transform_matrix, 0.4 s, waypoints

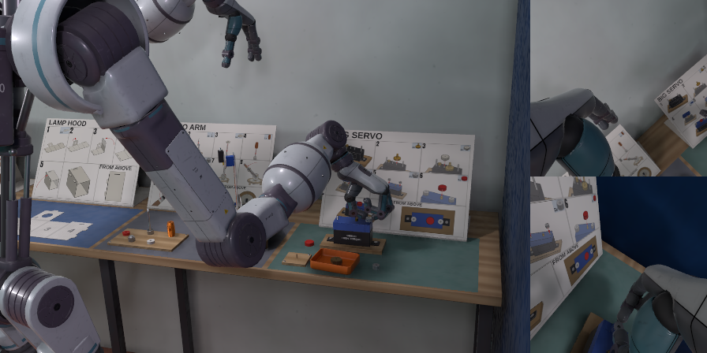R 685 -443 83, 1 3 -100, 18 -98 -3, 2, tips 23 41 133, 27 72 135, 9 54 86. L 636 -94 513, 0 0 -100, -100 0 0, 119, tips 21 14 152, 30 -130 154, 6 -130 154. Base. Camera -726 -1016 704, 80 51 -31, 52 -85 -5
right matrix: 0.984 0.180 0.006 0.685 0.180 -0.983 0.030 -0.443 0.011 -0.029 -1.000 0.083; gripper: 0.002; thumb: 0.023 0.041 0.133; index: 0.027 0.072 0.135; middle: 0.009 0.054 0.086
left matrix: -0.001 -1.000 0.000 0.636 -1.000 0.001 0.001 -0.094 -0.001 0.000 -1.000 0.513; gripper: 0.119; thumb: 0.021 0.014 0.152; index: 0.030 -0.130 0.154; middle: 0.006 -0.130 0.154
base: 0.000 0.000 0.000

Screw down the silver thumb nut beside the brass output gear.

right matrix: 0.957 -0.291 -0.010 0.685 -0.291 -0.957 0.001 -0.440 -0.010 0.002 -1.000 0.083; gripper: 0.000; thumb: 0.026 0.047 0.131; index: 0.028 0.068 0.133; middle: 0.009 0.055 0.086
left matrix: -0.001 -1.000 -0.001 0.636 -1.000 0.001 0.001 -0.094 -0.001 0.001 -1.000 0.513
